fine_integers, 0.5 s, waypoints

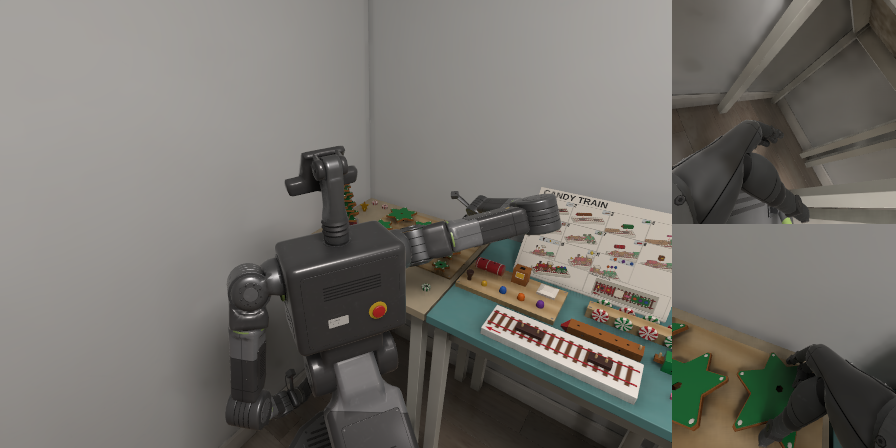R 343 -628 893, 36 20 -91, 49 -87 0, 72, tips 15 -12 123, 16 105 124, 6 44 74, -10 40 66, -22 39 60. L 180 0 494, -18 -96 -23, -94 10 33, 96, tips 15 12 123, 21 -106 124, 4 -106 125, -13 -107 122, -28 -104 102. Base. Camera -709 231 1670, 83 -27 -49, -33 -94 -6
34300,-62753,89333,-28765,-7524,-6142,7164,1520,-1238,12296,1567,10469,12410,639,4381,7436,-981,4009,6625,-2152,3903,5963,17974,-20,49374,14174,-12056,7356,9600,1505,1199,12308,2110,-10567,12423,396,-10620,12530,-1254,-10689,12155,-2815,-10438,10222,0,0,0

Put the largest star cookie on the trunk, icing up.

34363,-62711,88859,-28770,-7530,-6162,6978,1523,-991,12357,1518,10287,12452,642,4309,7376,-990,4061,6566,-2132,3901,5964,17961,-20,49380,14173,-12043,7347,9600,1501,1194,12310,2112,-10563,12425,395,-10616,12531,-1257,-10692,12153,-2817,-10435,10224,-2,-2,4
